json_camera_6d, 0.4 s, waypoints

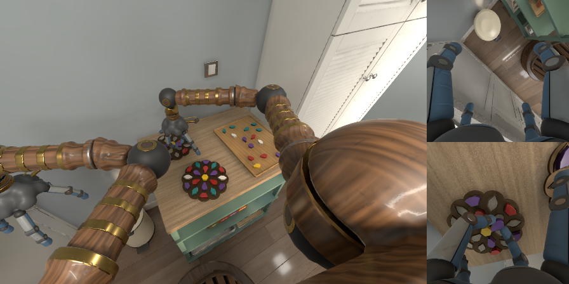R -190 7 907, 0 69 72, -58 59 -57, 22, tips 0 -20 179, 140 0 163, 0 21 179, -139 0 164. L -581 244 581, 0 69 72, 85 -38 37, 195, tips 0 110 179, 110 0 179, 0 -110 179, -110 0 179. Base. Head -32 46. Camera 709, 0 -69 -72
{"right": {"position": [-0.190, 0.007, 0.907], "rotation": [0.817, 0.415, -0.401, -0.577, 0.589, -0.566], "gripper": 0.022, "thumb": [0.000, -0.020, 0.179], "index": [0.140, 0.000, 0.163], "middle": [0.000, 0.021, 0.179], "ring": [-0.139, 0.000, 0.164]}, "left": {"position": [-0.581, 0.244, 0.581], "rotation": [-0.529, -0.612, 0.588, 0.849, -0.379, 0.369], "gripper": 0.195, "thumb": [0.000, 0.110, 0.179], "index": [0.110, 0.000, 0.179], "middle": [0.000, -0.110, 0.179], "ring": [-0.110, 0.000, 0.179]}, "base": [0.000, 0.000, 0.000], "head": [-0.557, 0.802]}

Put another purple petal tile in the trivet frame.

{"right": {"position": [-0.192, 0.009, 0.907], "rotation": [0.816, 0.418, -0.399, -0.578, 0.586, -0.568], "gripper": 0.006, "thumb": [0.000, -0.018, 0.178], "index": [0.140, 0.000, 0.163], "middle": [0.000, 0.019, 0.177], "ring": [-0.142, 0.000, 0.161]}, "left": {"position": [-0.580, 0.244, 0.580], "rotation": [-0.529, -0.613, 0.587, 0.849, -0.380, 0.368], "gripper": 0.195, "thumb": [0.000, 0.110, 0.179], "index": [0.110, 0.000, 0.179], "middle": [0.000, -0.110, 0.179], "ring": [-0.110, 0.000, 0.179]}, "base": [0.000, 0.000, -0.001], "head": [-0.565, 0.803]}
